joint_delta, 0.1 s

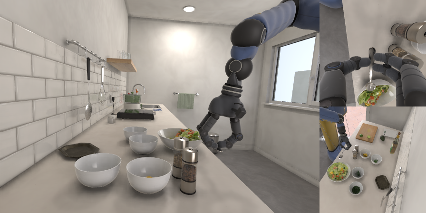R joints -4 117 -8 135 -62 -1 136, 490 -564 108, 14 -12 -98, 99 2 14, 4, tips 0 -16 159, 15 11 160, -15 10 160. Torso joints 702. Camera 729 -28 291, -8 -99 -10, -100 8 5

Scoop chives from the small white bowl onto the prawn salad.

R563493465474504530488496t500503499i500498499m500498498
